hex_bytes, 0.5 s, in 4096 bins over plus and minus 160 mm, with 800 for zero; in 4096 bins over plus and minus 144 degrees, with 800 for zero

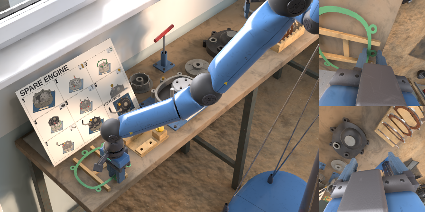R 415 1215 1813, 0 100 0, 100 0 6, 94. L -149 1375 1080, 0 100 0, 74 0 -67, 30. Base. Camera 1402, 0 70 72, 100 0 0

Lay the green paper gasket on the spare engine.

8008008008008008000008038017BD800800800AEF800800800
